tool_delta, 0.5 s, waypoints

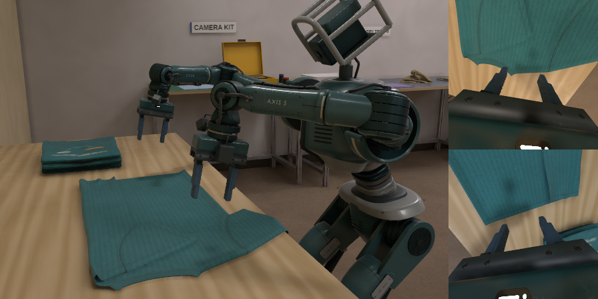R -242 329 1499, -20 98 -7, -93 -21 -31, 64. L -30 330 947, -19 98 -7, 93 20 31, 63. Base. Camera 1269, 0 24 97, 100 1 0

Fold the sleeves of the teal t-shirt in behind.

R495426523513499500494 L551614513487501500496 B500500500
